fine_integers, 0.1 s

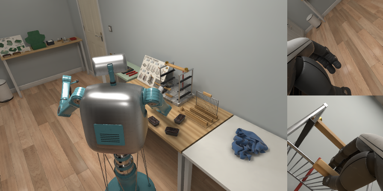R 650 -302 931, 74 -65 -17, 14 -10 99, 9, tips 16 32 125, 21 56 124, 5 56 124. L 461 579 967, 1 0 -100, -63 -78 0, 40, tips 16 -19 125, 23 -74 125, 6 -74 125. Base. Camera -990 -386 1871, 84 16 -52, 14 -99 -8
64972,-30222,93087,16149,7520,6064,873,1559,3213,12450,2122,5595,12440,468,5575,12418,46112,57868,96682,29596,-10522,88,3979,1555,-1925,12450,2340,-7396,12496,628,-7411,12508,0,0,0

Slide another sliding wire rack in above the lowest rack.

65901,-31091,92970,16209,7557,6051,0,1744,5314,11711,2055,4787,12145,473,4830,12068,46135,57852,96691,29595,-10522,84,3983,1602,-1903,12484,2342,-7386,12497,632,-7431,12513,24,2,-1
